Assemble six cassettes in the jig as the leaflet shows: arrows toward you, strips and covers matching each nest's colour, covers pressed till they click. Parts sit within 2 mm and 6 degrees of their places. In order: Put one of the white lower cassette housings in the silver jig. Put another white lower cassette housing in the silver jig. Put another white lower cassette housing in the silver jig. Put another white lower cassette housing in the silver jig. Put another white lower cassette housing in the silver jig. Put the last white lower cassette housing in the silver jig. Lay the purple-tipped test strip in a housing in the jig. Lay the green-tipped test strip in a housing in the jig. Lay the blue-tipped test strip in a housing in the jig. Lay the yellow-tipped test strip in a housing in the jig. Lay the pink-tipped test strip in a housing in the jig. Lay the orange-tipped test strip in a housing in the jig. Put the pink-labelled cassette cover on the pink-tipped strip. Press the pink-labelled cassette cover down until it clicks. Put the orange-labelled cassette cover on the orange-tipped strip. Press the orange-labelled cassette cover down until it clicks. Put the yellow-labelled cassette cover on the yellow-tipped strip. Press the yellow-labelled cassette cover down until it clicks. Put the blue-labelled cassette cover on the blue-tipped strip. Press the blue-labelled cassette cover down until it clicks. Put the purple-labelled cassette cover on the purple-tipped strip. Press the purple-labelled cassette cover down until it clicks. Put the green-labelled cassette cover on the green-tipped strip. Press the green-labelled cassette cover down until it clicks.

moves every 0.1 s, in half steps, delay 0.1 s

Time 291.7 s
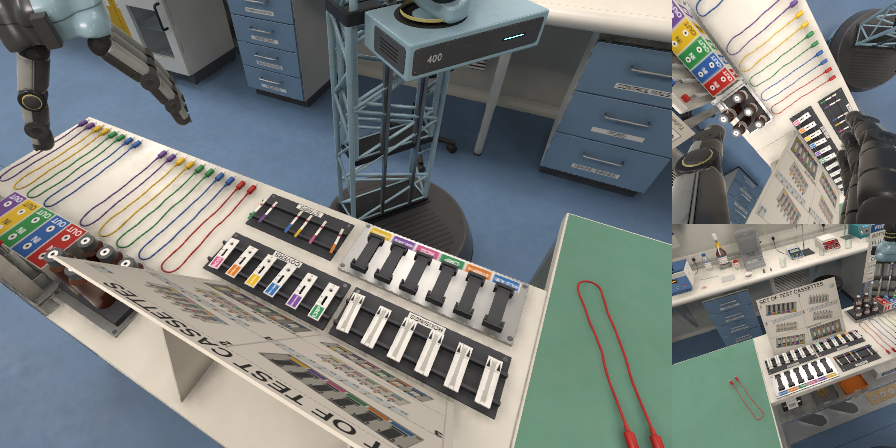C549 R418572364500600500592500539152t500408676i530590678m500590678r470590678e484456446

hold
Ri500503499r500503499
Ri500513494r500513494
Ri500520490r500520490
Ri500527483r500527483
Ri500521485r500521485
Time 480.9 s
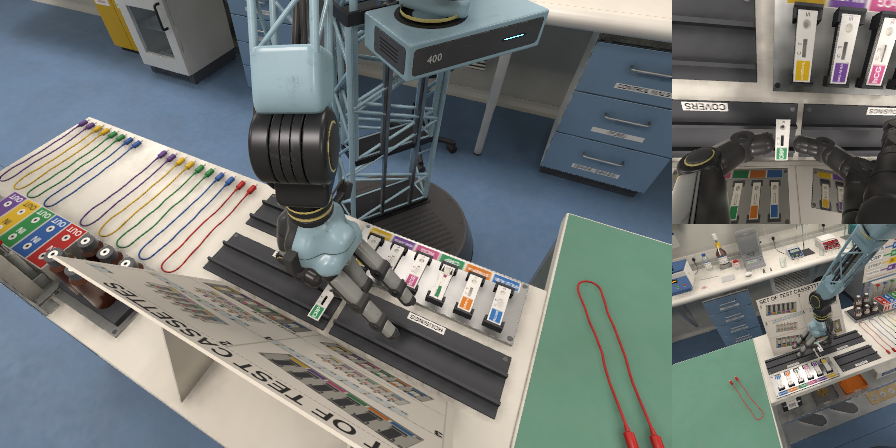C549 R490632330505600497586494450021t500477658i530624657m500521660r470624658e496472403

hold
R500510500
R502518500
R502522500
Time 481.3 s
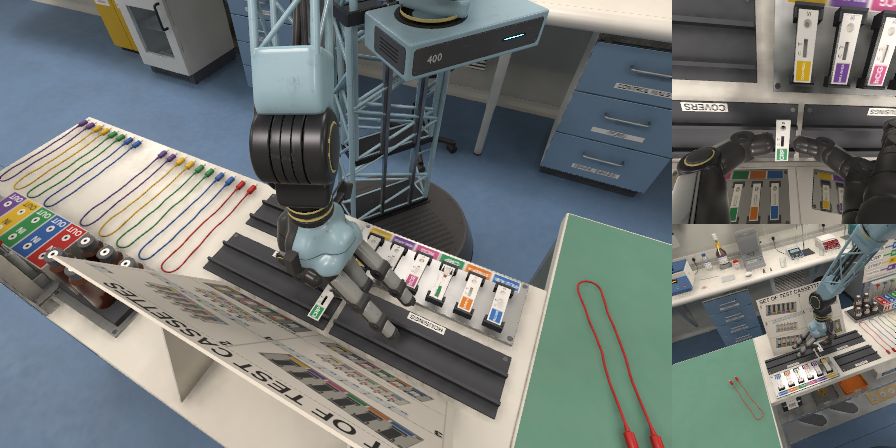C549 R490634330505600497586494450021t500477658i530624657m500521660r470624658e496473403

R502518500
R500512500
R500508500
hold
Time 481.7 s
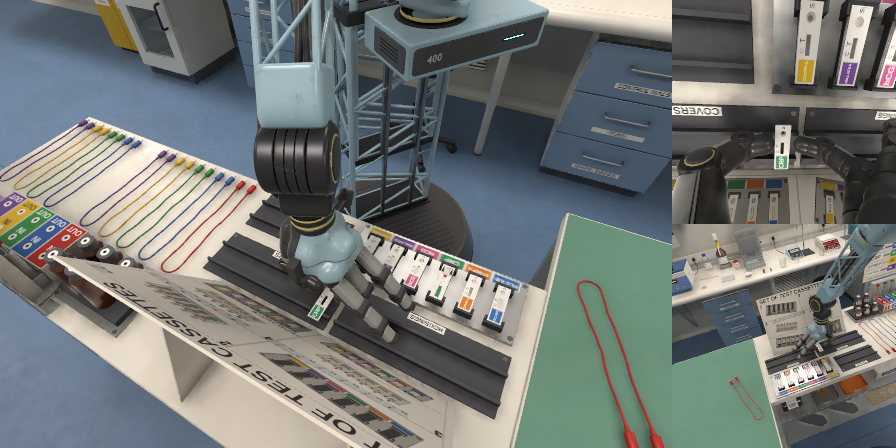C549 R490637330505600497587494450021t500477658i530624657m500521660r470624658e495475401

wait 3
R500502500
hold
hold
Rt500502500m500497500
Rt500503500m500495500
Rt500504500m500495500
Rt500504500m500495500
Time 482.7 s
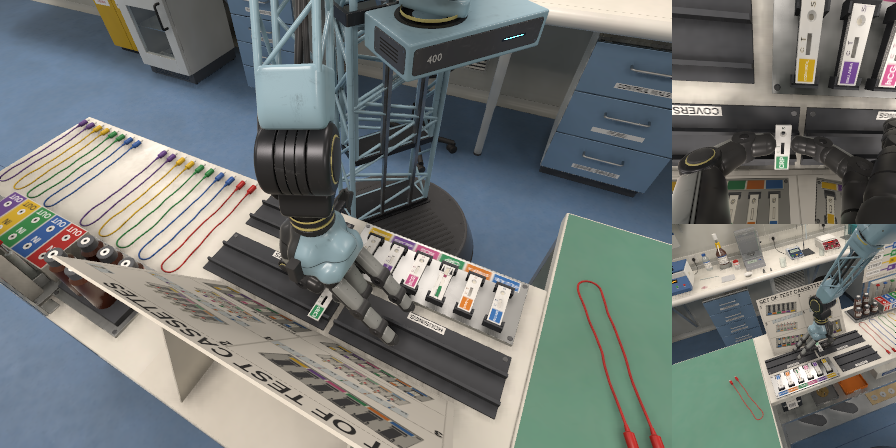C549 R490637330505600497587494450015t500479658i530624657m500518660r470624658e495475400

Rm500495500
Rt500499500m500499499
Ri500497503m500498498r500499501
Ri500495504r500497502
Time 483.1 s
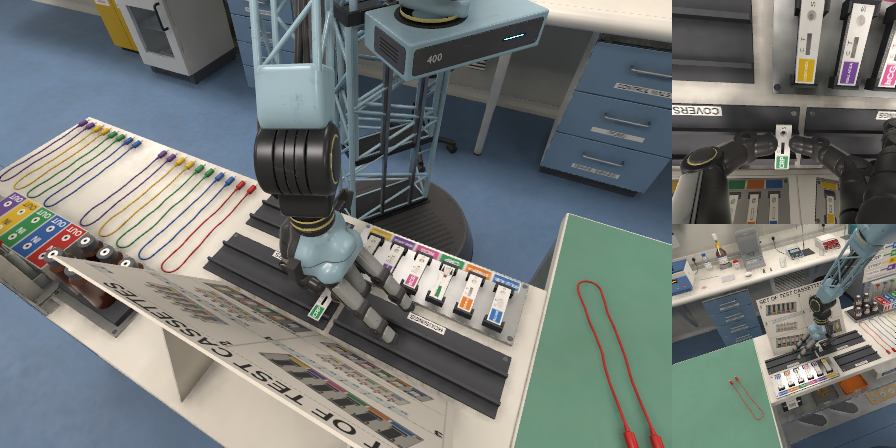C549 R490637330505600497587494450012t500480658i530624657m500516661r470624658e495475400

Rt500501500i500494505m500497499r500497503
Rr500498502
Ri500497502r500496503
Ri500497502r500498501
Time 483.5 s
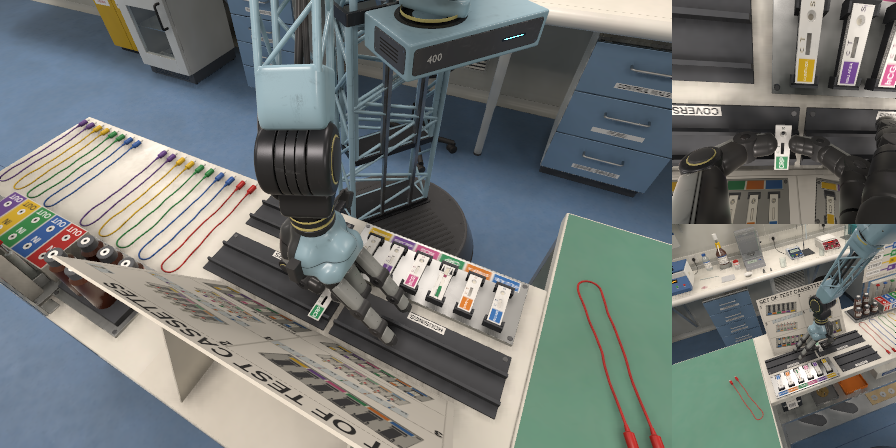C549 R490637330505600497587494450012t500480657i530618662m500516660r470621660e495475400

hold
hold
hold
R500498500
R500492500
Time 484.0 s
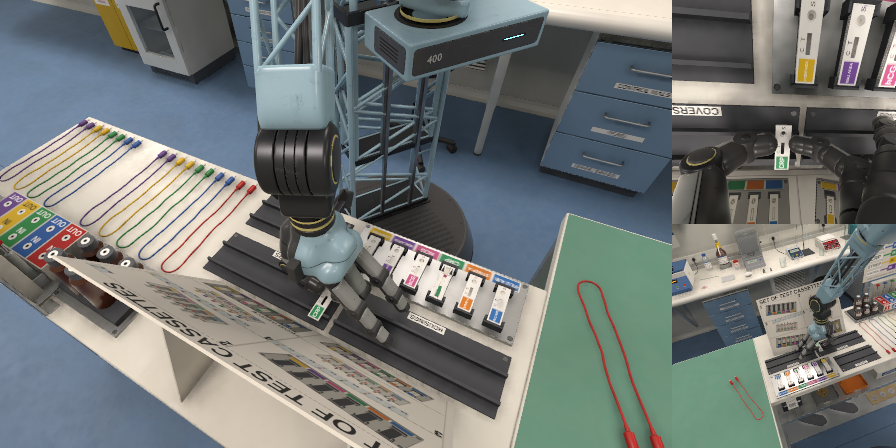C549 R490637330505600497587494450012t500480658i530616664m500516660r470614666e495475400

R502484500
R514470503
R531460506
R568466509
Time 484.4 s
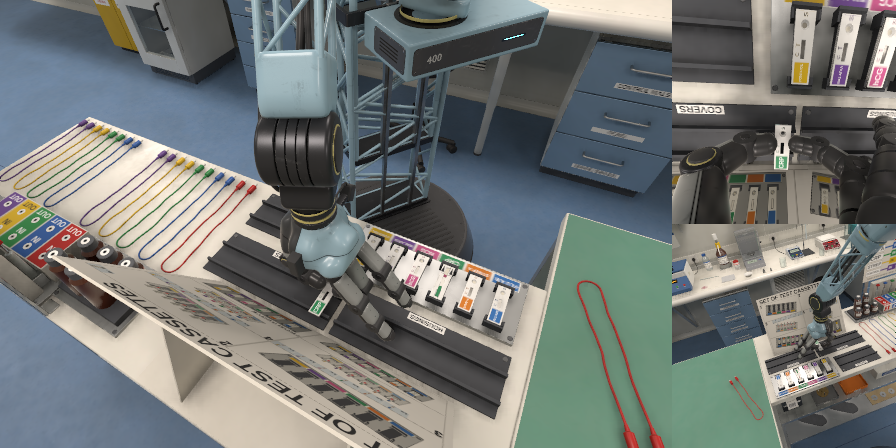C549 R492633330505600497586494450012t500480658i530616664m500515660r470614666e496473402

R597482513
R613496514
R615500516
R615500518
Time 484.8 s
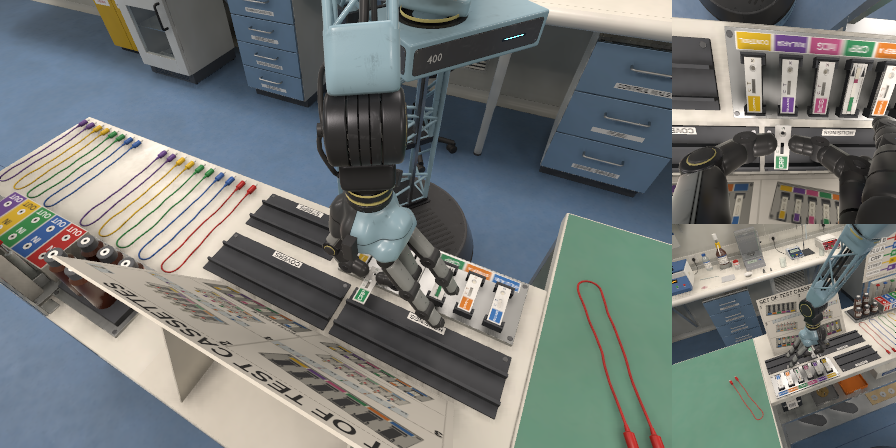C549 R511629333505600497586494450012t500480658i530616664m500515660r470614666e507467403

R613500518500498498500
R601500515
R583502512
R558510507
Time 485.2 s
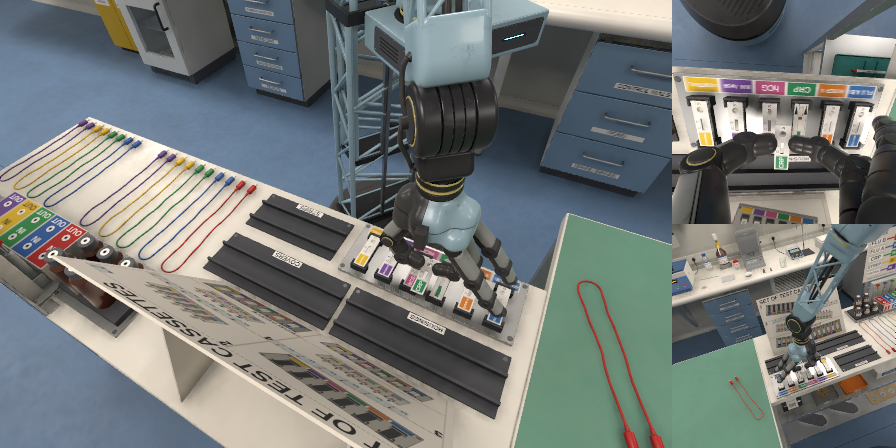C549 R533629336505600497587494451012t500480658i530616664m500515660r470614666e520463401

R534514504
R514510503
hold
hold
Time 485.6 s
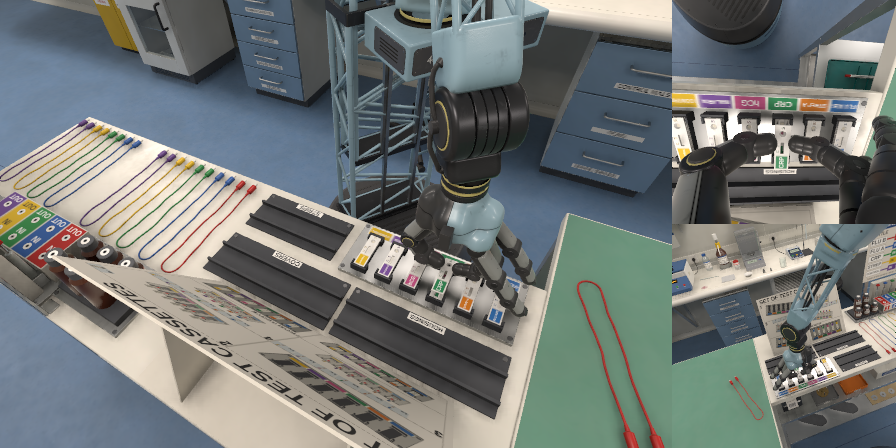C549 R539631337505600497587494451012t500480658i530616664m500515660r470614666e525464399

hold
hold
R500508500
R500514500
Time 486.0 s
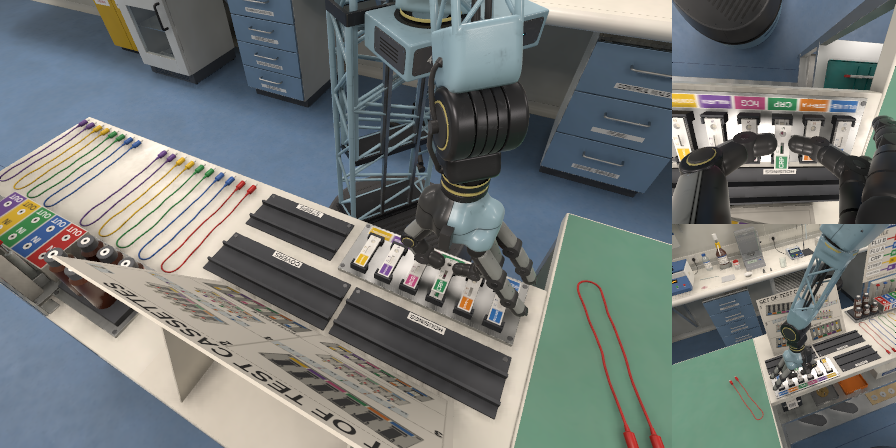C549 R539631337506600497587494451012t500480658i530616664m500515660r470614666e525464399

R500518500
R500514500
R500510500
R500506500
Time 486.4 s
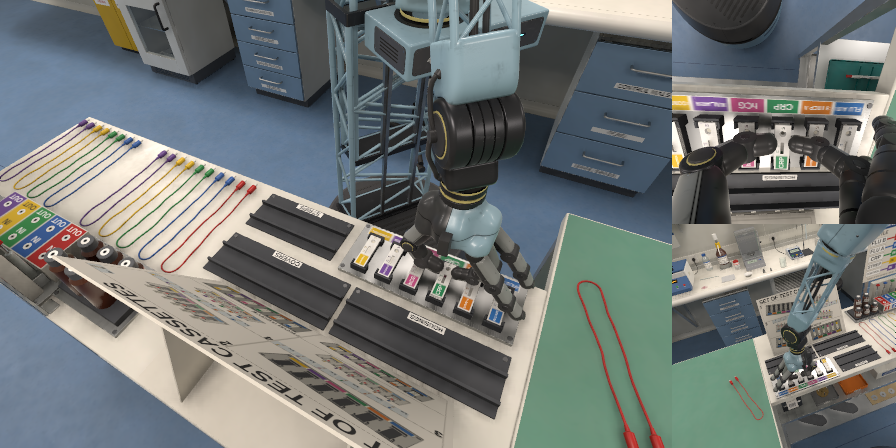C549 R539635337506600497587494451012t500480658i530616664m500515660r470614666e525466396

hold
hold
hold
hold
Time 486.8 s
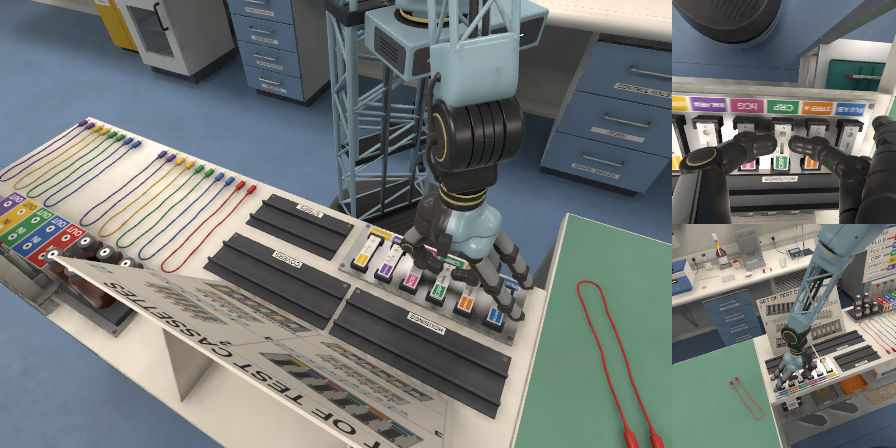C549 R539635337506600497587494451012t500480658i530616664m500515660r470614666e525466396

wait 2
Rm500499500r500503498
Rt500499500m500499500r500501500
Rm500501500
hold
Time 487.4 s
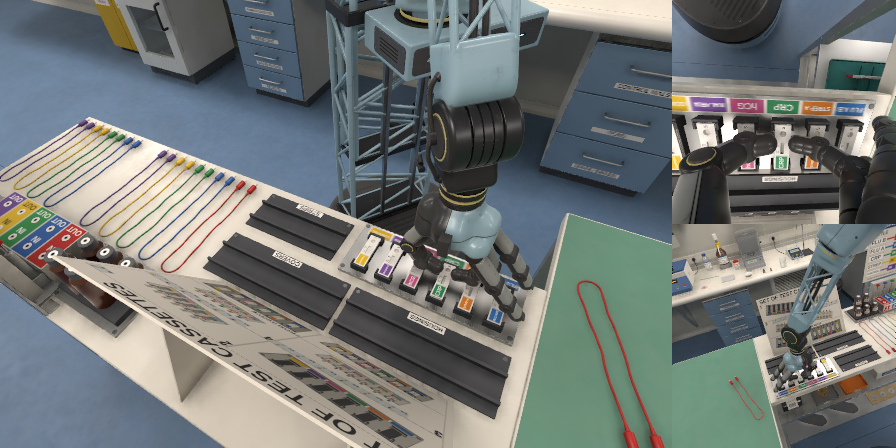C549 R539635337506600497587494451012t500480658i530616664m500515661r470614666e525466396

Rt500497500i500502498m500504500r500503498
Ri500506496m500505500r500507495
Rt500498500i500507495r500508494
Ri500505496r500506495
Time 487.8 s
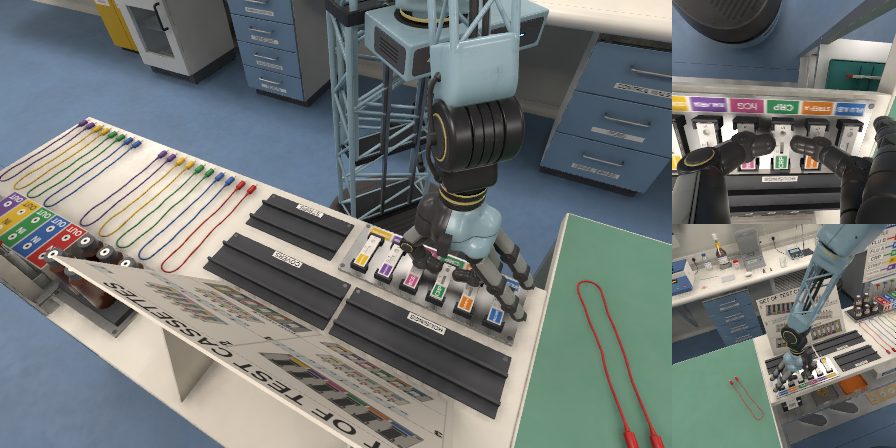C549 R539635337506600497587494451018t500477658i530618662m500518660r470618663e525466396

Ri500502498r500504496
Ri500502498r500503497
Ri500504496
hold
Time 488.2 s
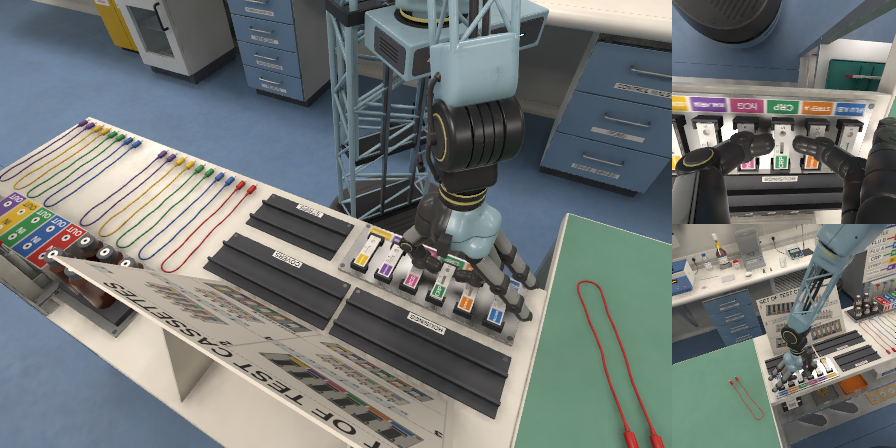C549 R539635337506600497587494451021t500476658i530621660m500521660r470623658e525466396

hold
R500496500t500501500
R500490498
R505488487
R511490476
